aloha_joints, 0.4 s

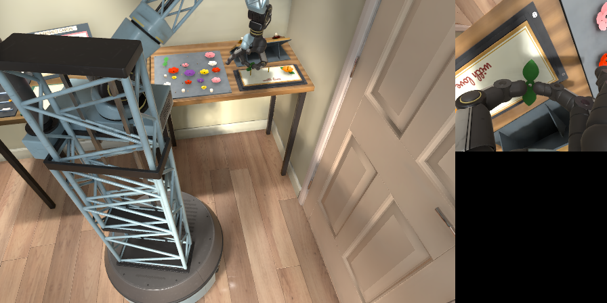R joints 47 52 20 93 -16 39 -93, 671 -374 865, 3 9 -100, 31 94 10, 9, tips 0 -19 158, 30 111 167, 0 13 160, -30 111 167. Torso joints 562. Camera -615 -398 1691, 65 7 -75, 11 -99 0
[0.824, 0.913, 0.344, 1.625, -0.287, 0.675, -1.627, 0.06, 0.000, -0.019, 0.158, 0.030, 0.111, 0.167, 0.000, 0.013, 0.160, -0.030, 0.111, 0.167, 0.562]

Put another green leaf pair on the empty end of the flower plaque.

[0.823, 0.935, 0.336, 1.621, -0.294, 0.655, -1.628, 0.00, 0.000, -0.017, 0.157, 0.030, 0.111, 0.167, 0.000, 0.010, 0.159, -0.030, 0.112, 0.167, 0.562]
